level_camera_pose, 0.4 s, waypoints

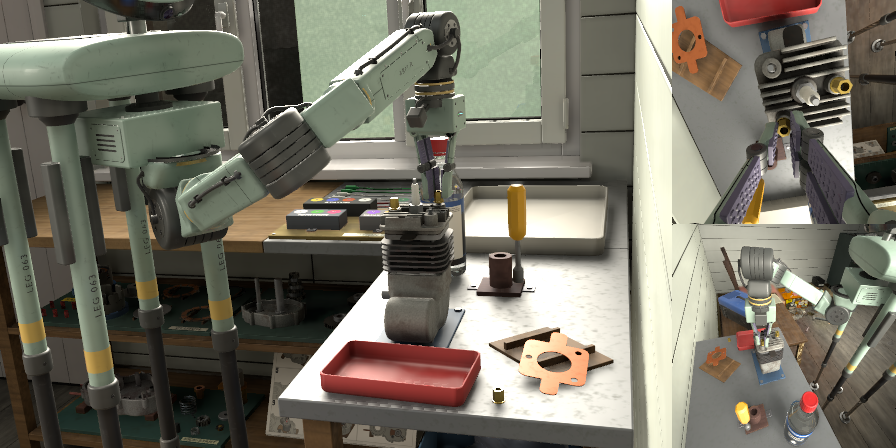R 146 301 1304, 0 100 0, -86 0 51, 14. Base. Camera 536, -2 26 97, 100 8 0
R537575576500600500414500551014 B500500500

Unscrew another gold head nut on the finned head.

R536575576500600500407500463009
